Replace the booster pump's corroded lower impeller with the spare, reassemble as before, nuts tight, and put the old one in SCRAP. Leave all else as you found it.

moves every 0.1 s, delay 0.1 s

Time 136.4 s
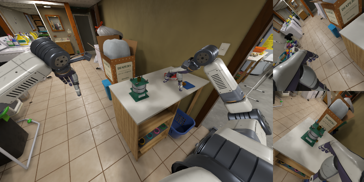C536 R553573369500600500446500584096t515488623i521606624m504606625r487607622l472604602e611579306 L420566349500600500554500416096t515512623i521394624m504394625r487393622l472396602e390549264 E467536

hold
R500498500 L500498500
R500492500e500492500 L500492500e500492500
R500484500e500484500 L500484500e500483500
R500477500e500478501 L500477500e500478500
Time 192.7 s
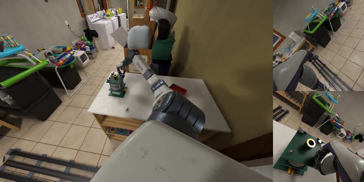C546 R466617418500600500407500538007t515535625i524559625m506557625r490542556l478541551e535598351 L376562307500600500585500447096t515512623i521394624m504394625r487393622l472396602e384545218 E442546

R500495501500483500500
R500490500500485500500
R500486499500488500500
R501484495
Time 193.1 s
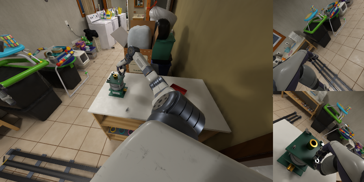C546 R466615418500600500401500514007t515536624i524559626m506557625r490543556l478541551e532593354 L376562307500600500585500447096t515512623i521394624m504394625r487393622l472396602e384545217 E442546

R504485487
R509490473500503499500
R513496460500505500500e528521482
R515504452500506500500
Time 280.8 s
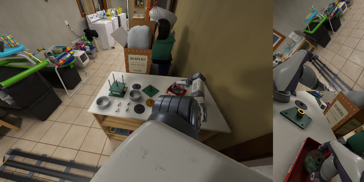C546 R596655404500600500438500579071t515504625i524590626m506589626r490543556l478542551e578606315 L376562307500600500585500447096t515512623i521394624m504394625r487393622l472396602e385545217 E442546

R500511500
R500505500
hold
hold
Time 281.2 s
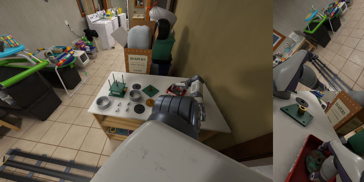C546 R596659405500600500438500579071t515504625i524590626m506589626r490543556l478542551e577607317 L376562307500600500585500447096t515512623i521394624m504394625r487393622l472396602e385545218 E442546

R500501500
Rt501535495i498481499m501484497
Rt500512500i499494500m500494500
Rt500499500i500501500m500501500
Rt500497500i500503500m500503500
Rt500496500i500505500m500505500
R500501500t500491500i500509500m500511500r500498504l500499501
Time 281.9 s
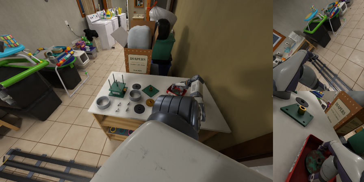C546 R596659405500600500438500579076t515500624i524592625m506591625r490543556l478542551e577607316 L376562307500600500585500447096t515512623i521394624m504394625r487393622l472396602e385545218 E442546

Rt500493500m500512500r500499503l501498505
Rt500497500m501510500r500498507l500499504
Rm501506499r500500504l500499502
Rr500500504l500500502
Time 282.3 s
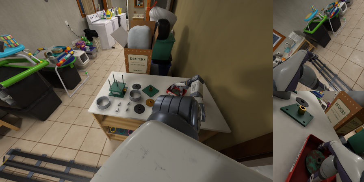C546 R596659404500600500438500579094t515492624i524601625m506603625r490541560l478540555e577607316 L376562307500600500585500447096t515512623i521394624m504394625r487393622l472396602e385545218 E442546

Rm500501500r500500502
Rt500505501i500497501m500497501r500499503l501500503
Rt500514503i500492502m499491502r500500499l501500500
R500498500t501524503i499488502m499486501r500500497l501500498
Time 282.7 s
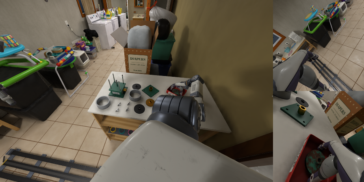C546 R596659404500600500438500579094t515494625i524600626m507605625r490541565l478540557e576607316 L376562307500600500585500447096t515512623i521394624m504394625r487393622l472396602e385545217 E442546

R500483500t501536500i499482501m499480500
R500467500t502539497i499481501m500481499r500500497l500500498
R499463496501501500500t502536495i499477500m500483498r500500497l500500498
R496470488502503499500t502536494i498476499m500482498l500501498
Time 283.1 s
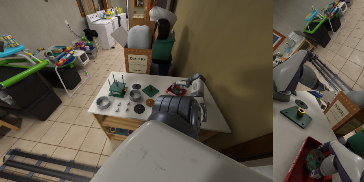C546 R596653404500600500438500579072t515508627i524594627m506594626r490541562l479540555e578606315 L376562307500600500585500447096t515512623i521394624m504394625r487393622l472396602e384545217 E442546

R493482476503507498500r500501497l500501498
R489491465504510497500t502537494m500484498l500501498
R486496455505513496500
R484496450506514495500i498478500r500501498l500501498
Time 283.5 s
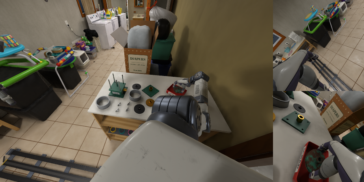C546 R593644395503600504446499584071t515507626i524593626m506592626r490541558l478541552e578612301 L376562307500600500585500447096t515512623i521394624m504394625r487393622l472396602e384545217 E442546

R483496448506515495500e472527439
R482496448506515496500e465523441
R482497450506515496500e462518444
R484499455505513495500e462513450
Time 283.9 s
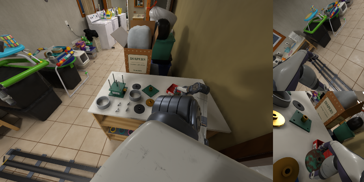C546 R587643374512599511466494594071t515507626i523593626m505592626r490542556l478542551e566624275 L376562307500600500585500447096t515512623i521394624m504394625r487393622l472396602e384545217 E442546

R488503467504510496500
R493506481502505498500
R497506492500502500500
hold
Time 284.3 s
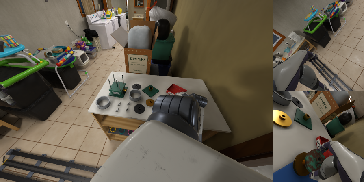C546 R582644359520597515480489597071t515507626i523593626m505592626r490542556l478542551e553628259 L376562307500600500585500447096t515512623i521394624m504394625r487393622l472396602e385545218 E442546

R500500500500500500500
hold
R500497499
R500488501
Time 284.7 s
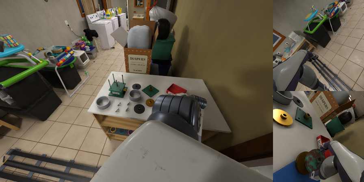C546 R581645359520597514480490597071t515507626i523593626m505592626r490542556l478542551e552628258 L376562307500600500585500447096t515512623i521394624m504394625r487393622l472396602e384545217 E442546

R501480504
R504482511499497501500
R507489519497493502500t501538495m501485499r499501499
R511497532496490504500
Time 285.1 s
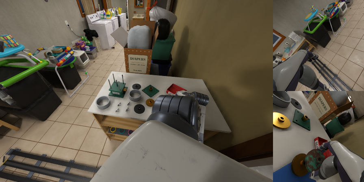C546 R582639361519597514479490597071t515507626i523593626m505592626r490542556l478542551e557627261 L376562307500600500585500447096t515512623i521394624m504394625r487393622l472396602e385545217 E442546

R515502544495487505500e534487549
R517504550494485505500e533483557
R517504553494484505500
R517504553494484505500
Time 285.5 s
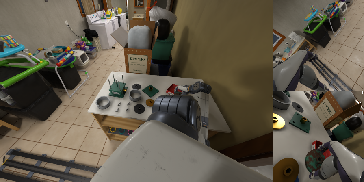C546 R588640377510599509462495592071t515507626i524593626m506593626r490543556l478542550e571621280 L376562307500600500585500447096t515512623i521394624m504394625r487393622l472396602e384545217 E442546

R517504552495485505500
R515503546495487504500
R512502537496489503500
R507501520
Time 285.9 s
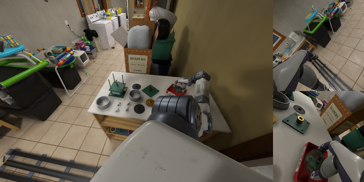C546 R595642399501600501442499582071t514507626i524593626m506593626r490543556l478542550e580608307 L376562307500600500585500447096t515512623i521394624m504394625r487393622l472396602e384545217 E442546

R502500506
hold
hold
hold
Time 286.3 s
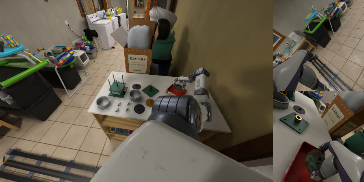C546 R596643404500600500438500579071t514507626i524593626m506593626r490543556l478542550e581603314 L376562307500600500585500447096t515512623i521394624m504394625r487393622l472396602e385545217 E442546

hold
R500509500
R500519500
R499525499
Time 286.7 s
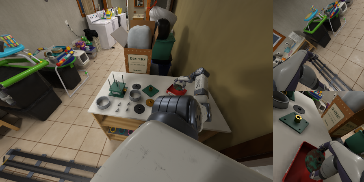C546 R596644404500600500438500579071t514507626i524593626m506593626r490543556l478542550e581604314 L376562307500600500585500447096t515512623i521394624m504394625r487393622l472396602e384545217 E442546

R499525500
R500521500500499500500
R500516500t503537495
R500511500
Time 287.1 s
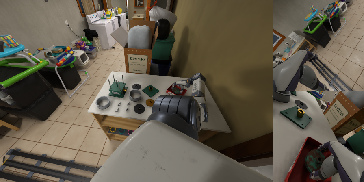C546 R596655404500600500438500578071t514507626i524593626m506593626r490543556l478542550e578606315 L376562307500600500585500447096t515512623i521394624m504394625r487393622l472396602e384545217 E442546

R500509499
R500505500
hold
hold
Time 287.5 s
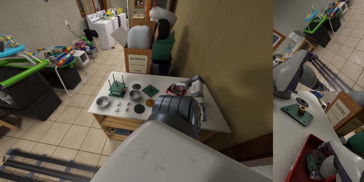C546 R596659404500600500438500578071t514507626i524593626m506593626r490543556l478542550e577606316 L376562307500600500585500447096t515512623i521394624m504394625r487393622l472396602e385545218 E442546

hold
R500500500
hold
Rt504537495
hold
R500501500t502523499i499487501m500491500
Rt500504500i500498500m500498500
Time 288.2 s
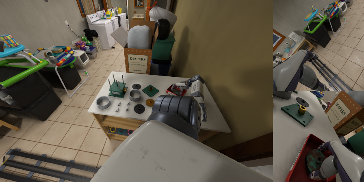C546 R596659404500600500438500578071t515507626i524593626m506593626r490543556l478542550e577606316 L376562307500600500585500447096t515512623i521394624m504394625r487393622l472396602e385545217 E442546

Rt500498500i500502500m500502500
Rt500496500i500504500m500503500
Rt500497500i500504500m500504500
hold
Rt500498500m500503500
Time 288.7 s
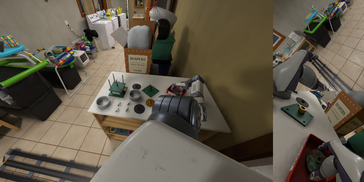C546 R596659404500600500438500578080t514502626i524598626m506596626r490543556l478542550e577606316 L376562307500600500585500447096t515512623i521394624m504394625r487393622l472396602e385545218 E442546

hold
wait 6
R500497500
R500490500
R500483500t500499500m500504500r500499501l500499501
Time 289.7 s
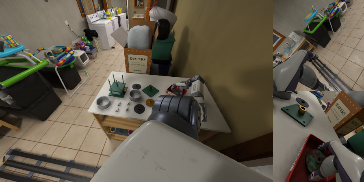C546 R596658404500600500438500578083t514501626i524598626m506599626r490543556l478542550e578606316 L376562307500600500585500447096t515512623i521394624m504394625r487393622l472396602e385545217 E442546

R500477500t500495499i500502500r500499502l501497503
R500478500t500494499i500503500r500498506l500499504
R500487500t501494498r500499504l501499503
Rt501495499i500501500l501499505
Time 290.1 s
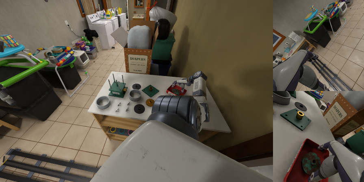C546 R596649404500600500438500578091t514496625i524601626m506602626r490541560l478540554e579605315 L376562307500600500585500447096t515512623i521394624m504394625r487393622l472396602e385545218 E442546

Rr500498503l501499504
Rr500498503l500500504
R499497498500501500500t500510500i500493499m500492499r500500504
R498488494t500512500i500490499m500489499
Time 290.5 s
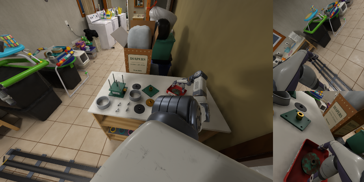C546 R596649404500600500438500578094t515492624i524601626m506602626r490539564l478539559e580605314 L376562307500600500585500447096t515512623i521394624m504394625r487393622l472396602e385545217 E442546

R495483487501503499500t500510499i500490499m500489499
R491487475502507499500t500510499i500488500m500488500
R486494464502510498500t500513500i500486500m500488500
R483497457502512498500t500512500i500488500m500488500
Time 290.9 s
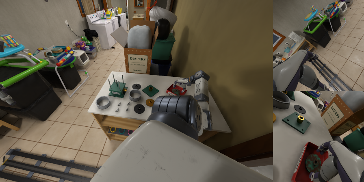C546 R593644396501600502444499583062t515508624i524585625m506586625r490540566l478539559e580609306 L376562307500600500585500447096t515512623i521394624m504394625r487393622l472396602e385545217 E442546

R481497454503513498500i499498500m500497500
R481498453503513498500t500499500i500498500m500498500
R481498454503512497500t500505500i500496500m500496500e475520449
R481499454503512497500t501521496i499487498m500488498r500500498l501500498
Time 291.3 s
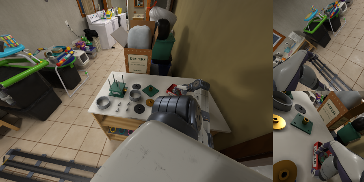C546 R586643377506600506460497592047t515516624i524577625m506579625r490540566l478539559e574619283 L376562307500600500585500447096t515512623i521394624m504394625r487393622l472396602e385545218 E442546

R482500456503512498500t500502500i500499500m500499500r500500501l501500500
R484500462502510498500m500502501r500500501
R488500472501507499500l500500501
R494501486500504500500
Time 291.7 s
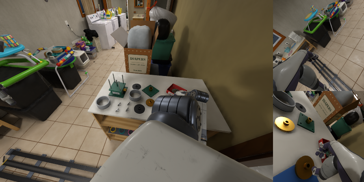C546 R579642360511599509476494597039t515521624i524574625m506575625r490540566l479539559e562625263 L376562307500600500585500447096t515512623i521394624m504394625r487393622l472396602e385545218 E442546

R499501497500501500500
Rt500499500
hold
R501502501499500501500t500505500i500495500m500495500
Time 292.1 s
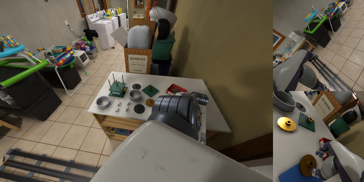C546 R578642358512599509478494597042t515519624i524575625m506575625r490540566l479539560e558625258 L376562307500600500585500447096t515512623i521394624m504394625r487393622l472396602e384545217 E442546

R503505502497500504500
R504509504495500507500i500495500m500495500
R505512504494500508500t500506499m500497499r500500499
R505514504495500507500t500501500m500499500r501500500
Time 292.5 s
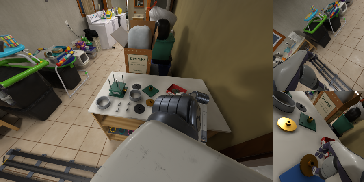C546 R579645359505600504478498598031t515524624i524570625m506570625r490540566l479539560e561625261 L376562307500600500585500447096t515512623i521394624m504394625r487393622l472396602e385545218 E442546

R503516502t500506499i499497499m500496499r500500499l500500499e498502506
R501516501499500501500t500498500i500500501m501500500r500500501l501500500e493504502
R500514500i500501500m500501500
R500511500l500500501
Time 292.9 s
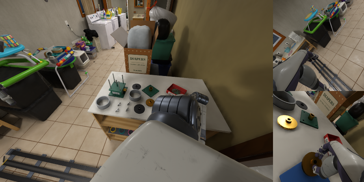C546 R580652359500600500478500598027t515526624i523569626m506568625r490540566l479539559e561626264 L376562307500600500585500447096t515512623i521394624m504394625r487393622l472396602e385545217 E442546

Rt500499501
hold
hold
hold
Rt500506500i500496500m500496500
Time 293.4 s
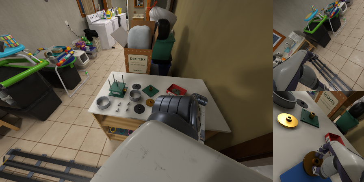C546 R580654359500600500478500598030t515525625i524569625m506569625r490540566l478539560e560626263 L376562307500600500585500447096t515512623i521394624m504394625r487393622l472396602e385545217 E442546

hold
Rt500506499i500496500m500496500
Rt500501499i500496500m500496500
Ri500496500m500496500
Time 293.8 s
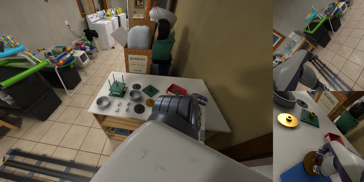C546 R580654359500600500478500598021t515529624i524565625m506565625r490540566l478539560e560626263 L376562307500600500585500447096t515512623i521394624m504394625r487393622l472396602e385545218 E442546

Rt500499500i500496500m500496500
Ri500501500m500496500
Rm500495500
Rt500503500i500498500m500499500r500500499
Rt501511497i499494499m500497498r500500497l501500498
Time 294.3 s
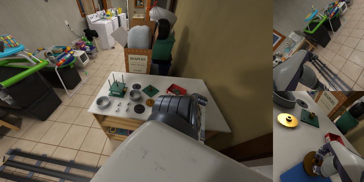C546 R580654359500600500478500598020t515527624i524564625m506560626r490540566l478539560e560626263 L376562307500600500585500447096t515512623i521394624m504394625r487393622l472396602e385545217 E442546

Rt501512497i499493499l501500497
Rm500496498r500500497
Rt501512497i499494498m500495498r500500497l501500497
Rt501515495i499493497m500494497r500500497
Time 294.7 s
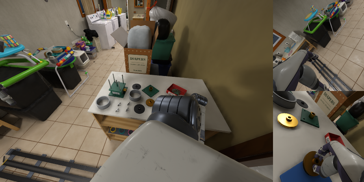C546 R580654359500600500478500598016t515529624i524562626m506560625r490540563l479539557e560626263 L376562307500600500585500447096t515512623i521394624m504394625r487393622l472396602e385545217 E442546

Rr500500497l500500498
Rt501516496i499492498m500493498r500500497l500500498
R499500500t501516496i499491498l500500498
Rm500493497r500501497l500501498
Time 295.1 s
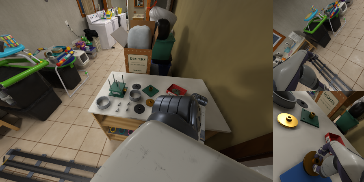C546 R580654359500600500478500598015t515530624i524561625m506559625r490540560l479539554e560626263 L376562307500600500585500447096t515512623i521394624m504394625r487393622l472396602e385545217 E442546

R500500500t501517495i498491497l500501498
R499491500t502518494m499492496
R497480501r499501499l500501499
R488474505500497500500t502520493i498490496m499491496
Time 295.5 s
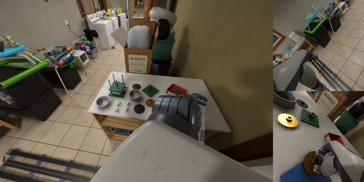C546 R579653359500600500478500598015t515530624i524561626m506559625r491541557l479540552e560626263 L376562307500600500585500447096t515512623i521394624m504394625r487393622l472396602e385545217 E442546

R477475509500493500500t503522493i498488496m500490496r499502499l500501499
R464477515500490500500
R456479518500489500500e501503524
R451480520500488500500
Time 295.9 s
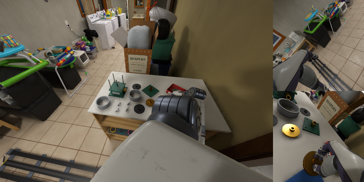C546 R570643363500600500470500595014t515531624i525561626m506559625r490542556l478542551e563625268 L376562307500600500585500447096t515512623i521394624m504394625r487393622l472396602e384545218 E442546

R450480519500487500500
R451480519500487500500
R450479519500488501500
R451479519500488501500
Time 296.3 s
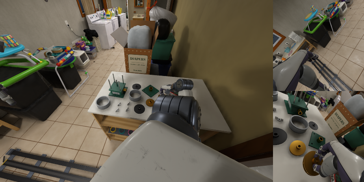C546 R550635371501600500453501588014t515531624i525562626m506559625r490543556l478542551e564626281 L376562307500600500585500447096t515512623i521394624m504394625r487393622l472396602e385545217 E442546

R452480519500488500500e494498541
R451480519501487500500
R451480519501488501500
R450479519500487501500
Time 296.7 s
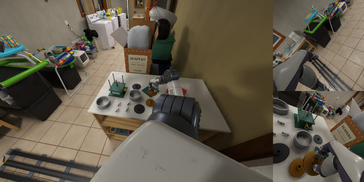C546 R529627380501600500438501578014t515531624i525562626m506559625r490543556l478542551e562625298 L376562307500600500585500447096t515512623i521394624m504394625r487393622l472396602e385545217 E442546

R452479519500488500500
R451479520500488500500i497487495m499490495
R451480519500488501500
R451480519500487501500
